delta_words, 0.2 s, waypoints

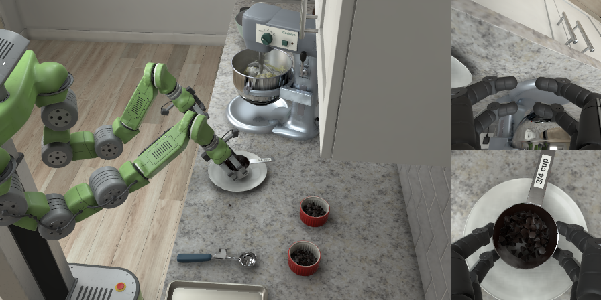R -2 1094 1164, 48 86 20, 39 0 -92, 73, tips 18 -45 146, 18 44 147, -18 38 147, -18 -38 146. L -113 1041 1373, 55 82 17, -29 0 96, 20, tips 18 18 131, 18 -18 131, -18 -18 131, -18 18 131. Camera 1136, -2 66 75, 100 3 0

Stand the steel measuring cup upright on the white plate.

R down 5 close 15t500510499i500485498m500484497r500514498 L right 0 open 1t500500500i500500500m500500500r500500500
